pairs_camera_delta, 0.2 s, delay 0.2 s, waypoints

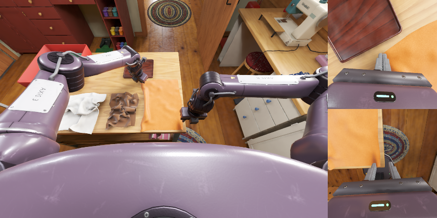R 127 58 621, -6 39 92, 100 0 6, 36. L -159 -197 828, -1 17 99, 84 53 -8, 0. Base. Head 0 63. Camera 659, 0 -46 -89

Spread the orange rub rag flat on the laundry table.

R: position x=+0 y=+0 z=-1 rotation rx=+0.3 ry=+0.1 rz=+0.0 | L: position x=-4 y=-9 z=-27 rotation rx=+0.2 ry=-0.3 rz=-0.4 grip=+20 | base forward=+0 left=-1 turn_left=+0.0 | head pan=+0.8 tilt=-0.2
